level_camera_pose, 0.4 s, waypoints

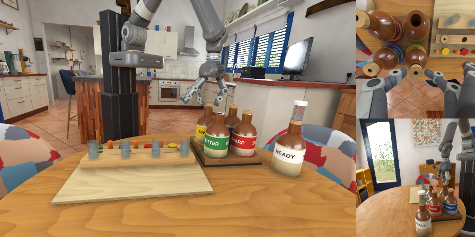R 149 120 771, 1 100 1, -99 1 -13, 44, tips 0 -34 176, 30 116 164, 0 33 178, -30 120 161. Camera 348, 1 26 97, 100 -5 0
R537530443501600501401501487044t500500500i500500500m500500500r500500500

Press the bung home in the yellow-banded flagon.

R537527443500600500401500487034t500505500i500509493m500495500r500505495
